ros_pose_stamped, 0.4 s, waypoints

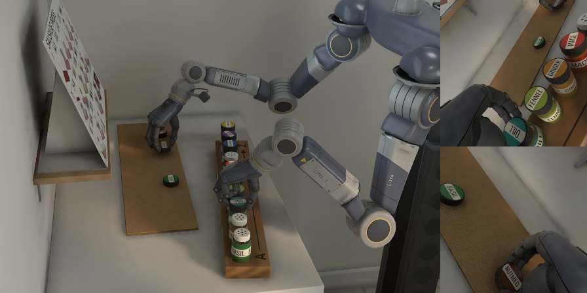R 597 -290 897, 0 0 -100, 90 43 0, 34, tips 14 22 124, 23 71 125, 5 71 125, -10 42 56, -22 41 51. L 468 150 963, 0 0 -100, -83 56 0, 36, tips 14 -18 124, 25 -69 125, 5 -69 124, -10 -42 56, -22 -42 51. Base. Camera 759 1364 1772, -17 -87 -47, -98 18 3
right_pose: {position: {x: 0.5973, y: -0.2901, z: 0.8970}, orientation: {x: 0.535, y: 0.845, z: -0.001, w: 0.002}}
right_gripper: {position: 0.0343}
right_thumb: {thumb_x: 0.0142, thumb_y: 0.0219, thumb_z: 0.1240}
right_index: {index_x: 0.0234, index_y: 0.0712, index_z: 0.1252}
right_middle: {middle_x: 0.0049, middle_y: 0.0711, middle_z: 0.1250}
right_ring: {ring_x: -0.0101, ring_y: 0.0423, ring_z: 0.0561}
right_little: {little_x: -0.0219, little_y: 0.0415, little_z: 0.0511}
left_pose: {position: {x: 0.4677, y: 0.1502, z: 0.9628}, orientation: {x: -0.470, y: 0.883, z: -0.001, w: 0.002}}
left_gripper: {position: 0.0360}
left_thumb: {thumb_x: 0.0144, thumb_y: -0.0182, thumb_z: 0.1243}
left_index: {index_x: 0.0247, index_y: -0.0689, index_z: 0.1253}
left_middle: {middle_x: 0.0053, middle_y: -0.0694, middle_z: 0.1244}
left_ring: {ring_x: -0.0102, ring_y: -0.0420, ring_z: 0.0558}
left_little: {little_x: -0.0218, little_y: -0.0421, little_z: 0.0507}
base: {forward: 0.0000, left: 0.0000, turn_left: 0.000}

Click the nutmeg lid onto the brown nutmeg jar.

right_pose: {position: {x: 0.5583, y: -0.2406, z: 0.9415}, orientation: {x: 0.535, y: 0.845, z: -0.002, w: 0.002}}
right_gripper: {position: 0.0193}
right_thumb: {thumb_x: 0.0174, thumb_y: 0.0608, thumb_z: 0.1091}
right_index: {index_x: 0.0210, index_y: 0.0505, index_z: 0.1192}
right_middle: {middle_x: 0.0052, middle_y: 0.0506, middle_z: 0.1170}
right_ring: {ring_x: -0.0097, ring_y: 0.0412, ring_z: 0.0568}
right_little: {little_x: -0.0213, little_y: 0.0416, little_z: 0.0516}
left_pose: {position: {x: 0.4678, y: 0.1498, z: 0.9815}, orientation: {x: -0.475, y: 0.880, z: 0.002, w: -0.002}}
left_gripper: {position: 0.0501}
left_thumb: {thumb_x: 0.0143, thumb_y: -0.0100, thumb_z: 0.1243}
left_index: {index_x: 0.0248, index_y: -0.0791, index_z: 0.1252}
left_middle: {middle_x: 0.0053, middle_y: -0.0787, middle_z: 0.1243}
left_ring: {ring_x: -0.0102, ring_y: -0.0410, ring_z: 0.0578}
left_little: {little_x: -0.0218, little_y: -0.0411, little_z: 0.0517}
base: {forward: -0.0003, left: -0.0002, turn_left: 0.000}
